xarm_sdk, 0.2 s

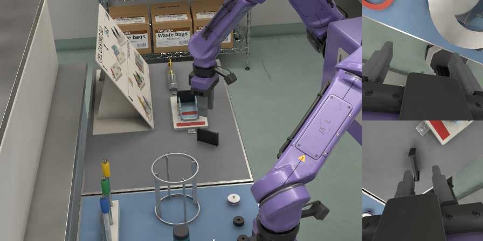R 389 -354 109, 0 -1 -100, -68 -73 1, 32. L 521 389 225, 0 0 -100, 0 -100 0, 94. Base. Camera 851 1001 1046, -23 -79 -56, -95 30 -4
right.set_servo_cartesian([389.3, -354.1, 108.7, 179.5, -0.4, -43.2])
right.set_gripper_position(289)
left.set_servo_cartesian([520.9, 388.6, 225.5, 180.0, 0.0, 0.0])
left.set_gripper_position(850)
base.move(0.0, 0.0, 0.0)

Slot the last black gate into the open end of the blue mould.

right.set_servo_cartesian([389.5, -328.4, 82.9, 180.0, 0.1, -47.0])
left.set_servo_cartesian([521.4, 387.5, 225.7, 180.0, 0.0, 0.0])
base.move(0.2, 0.0, 0.0)
